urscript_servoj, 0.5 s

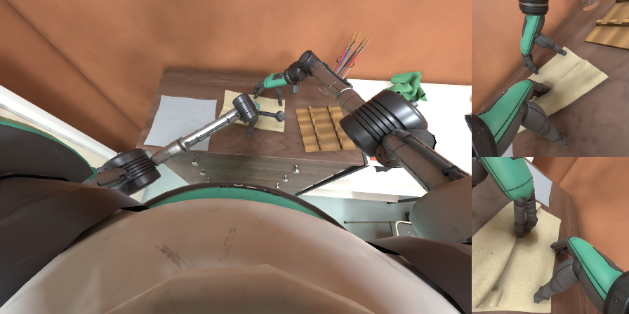R joints 60 6 -56 27 86 -58 -75, 594 -56 166, 2 -1 -100, 25 97 0, 96, tips 15 -12 123, 21 106 124, 4 107 125, -13 107 122, -28 104 102. L joints 24 15 -51 96 2 -74 48, 452 3 170, -6 0 -100, -99 9 6, 96, tips 15 12 123, 21 -106 124, 4 -106 125, -12 -107 122, -27 -101 104. Torso joints 355. Base. Head 9 66. Camera 71 9 720, 38 6 -92, 15 -99 0
servoj([1.0451, 0.1019, -0.9716, 0.4635, 1.5054, -1.0133, -1.3077]) # right
rq_move(0) # right
set_thumb([0.015, -0.012, 0.123]) # right
set_index([0.021, 0.106, 0.124]) # right
set_middle([0.004, 0.107, 0.125]) # right
set_ring([-0.013, 0.107, 0.122]) # right
set_little([-0.028, 0.104, 0.102]) # right
servoj([0.4181, 0.2626, -0.8882, 1.6693, 0.0385, -1.3001, 0.8367]) # left
rq_move(0) # left
set_thumb([0.015, 0.012, 0.123]) # left
set_index([0.021, -0.106, 0.124]) # left
set_middle([0.004, -0.106, 0.125]) # left
set_ring([-0.012, -0.107, 0.122]) # left
set_little([-0.027, -0.101, 0.104]) # left
set_torso([0.355])
set_base([0.000, 0.000, 0.0000])
set_head([0.1503, 1.1483])

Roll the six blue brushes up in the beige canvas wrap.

servoj([1.0548, 0.0815, -0.9772, 0.4232, 1.5003, -1.0143, -1.3152]) # right
set_middle([0.003, 0.107, 0.125]) # right
set_ring([-0.013, 0.106, 0.122]) # right
set_little([-0.028, 0.104, 0.103]) # right
servoj([0.4082, 0.2670, -0.8906, 1.6770, 0.0338, -1.2992, 0.8412]) # left
set_thumb([0.016, 0.012, 0.123]) # left
set_middle([0.004, -0.107, 0.126]) # left
set_ring([-0.013, -0.107, 0.122]) # left
set_little([-0.028, -0.104, 0.102]) # left
set_head([0.1475, 1.1474])
